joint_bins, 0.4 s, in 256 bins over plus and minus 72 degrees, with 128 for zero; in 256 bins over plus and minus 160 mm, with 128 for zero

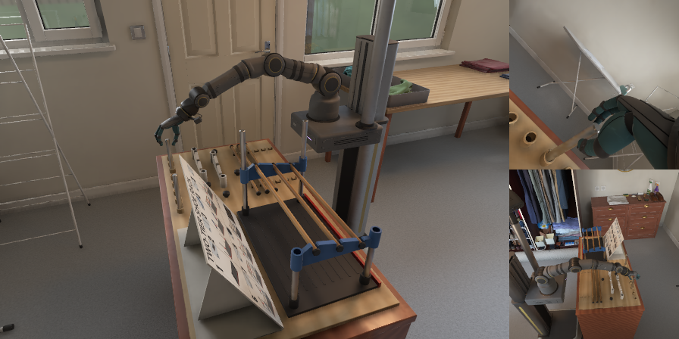R joints 3 63 12 50 -27 19 19, 748 40 148, 21 0 -98, 98 1 21, 33, tips 13 18 104, 20 63 105, 5 63 105. Torso joints 587. Base. Camera 749 1230 704, -24 -82 -51, -96 29 -2

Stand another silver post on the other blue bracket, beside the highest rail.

128 130 127 128 128 126 129 110 128 126 128 128 128 128 128 128 129 128 128 128 128
